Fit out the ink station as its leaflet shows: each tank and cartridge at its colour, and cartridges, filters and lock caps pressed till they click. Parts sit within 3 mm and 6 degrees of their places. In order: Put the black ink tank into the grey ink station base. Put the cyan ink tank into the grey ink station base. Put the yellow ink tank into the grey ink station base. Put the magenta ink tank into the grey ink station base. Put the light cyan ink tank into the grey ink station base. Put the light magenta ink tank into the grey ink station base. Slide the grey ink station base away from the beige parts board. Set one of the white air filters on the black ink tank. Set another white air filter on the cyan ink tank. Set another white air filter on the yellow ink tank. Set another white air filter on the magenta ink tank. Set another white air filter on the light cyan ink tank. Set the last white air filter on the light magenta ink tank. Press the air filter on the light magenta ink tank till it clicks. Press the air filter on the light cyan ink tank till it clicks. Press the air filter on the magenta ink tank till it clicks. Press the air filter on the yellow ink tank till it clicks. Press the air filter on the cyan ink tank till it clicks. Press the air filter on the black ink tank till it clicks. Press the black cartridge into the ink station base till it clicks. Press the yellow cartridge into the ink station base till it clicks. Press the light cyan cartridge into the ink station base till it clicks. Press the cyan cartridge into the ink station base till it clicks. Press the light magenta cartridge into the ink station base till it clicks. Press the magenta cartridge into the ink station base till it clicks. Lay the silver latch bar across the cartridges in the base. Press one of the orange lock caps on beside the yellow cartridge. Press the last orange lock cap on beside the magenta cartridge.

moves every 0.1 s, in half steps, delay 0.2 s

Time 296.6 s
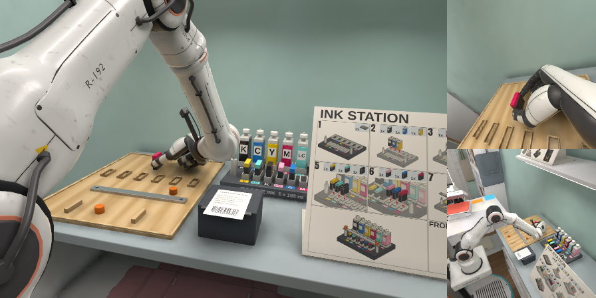C516 R449571475416551520522498598023t520536676i521596678m509564589r486561580l469560572e470472359

R501500497
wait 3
Rt501506499i501493499
Rt499500500i500499500
Rt500499500i500501500
R499496498500500500500t500498500i500502500
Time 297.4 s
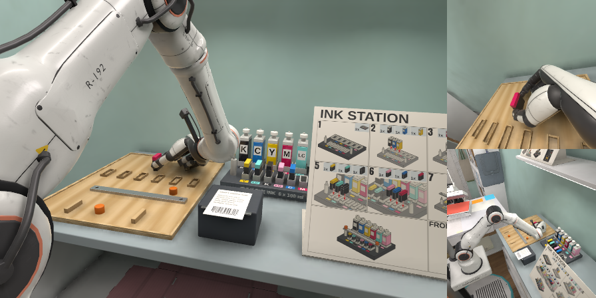C516 R449571475416551520522498598024t520535676i521597678m509564589r486561580l469560572e470472359

R499496498499498494500t500498500i500502500
R497494499495498485500t500498500i500503500
R496490502491496478500t501492500i500508500m500499506r500497504l501497503
R494488501488494472500i500508500m500499508r500496505l500498504
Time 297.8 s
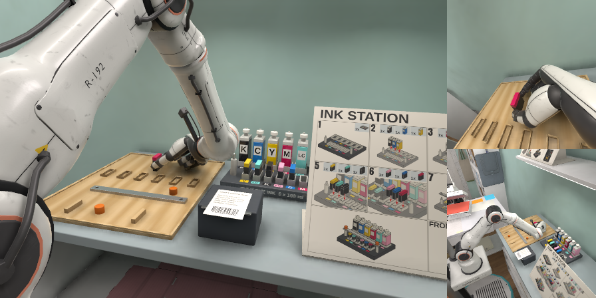C516 R449571475419556518521499598027t520533677i521599678m509564589r486561580l469560572e469471358

R495488503489494470500m500499508r500497510l501497508
R495486503488494468500t501498500m499500508l500500505
R495488503488494468500t501499500m499499508r500499505l500499503
R494488501488496468500r500500503l500500502
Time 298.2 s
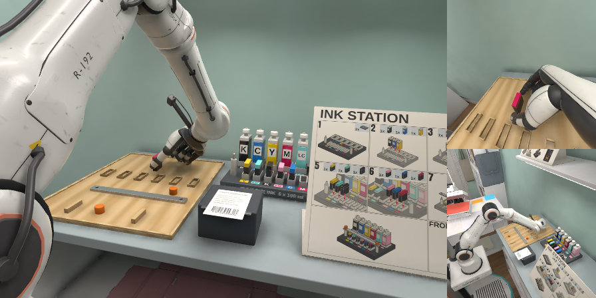C516 R448570475432573508517504599038t521526677i521607678m509563599r486557589l469556580e464466355

R494490501490498467500m500500503r500500503l500500502
R492490502491498469500l501500502
R492490502493498468500m500500501r500500502l501500502
R491492500492498466500l501500502
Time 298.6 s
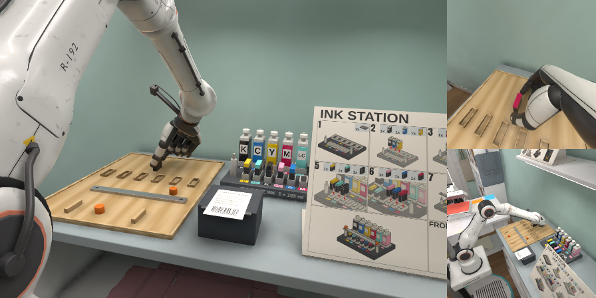C516 R447569475451587501516509598038t521525677i521608678m509562605r486557593l469556582e458463353

R490490498493498468500l500500502
R490492498494500467500l500499502
R490494498494500467500
R490494498497500468500
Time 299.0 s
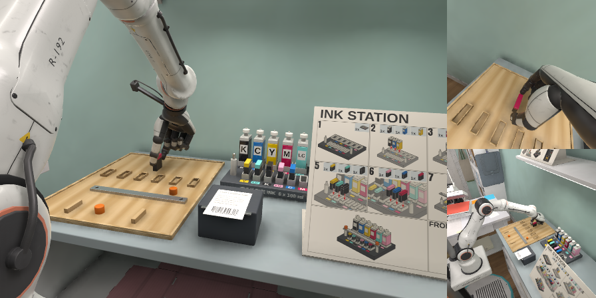C516 R447568475472596495518510598038t521525677i521608678m509562605r486557594l469556584e452461352

R490496498497500468500
R491496496497498468500
R491498496499498467500
R492498497499500467500
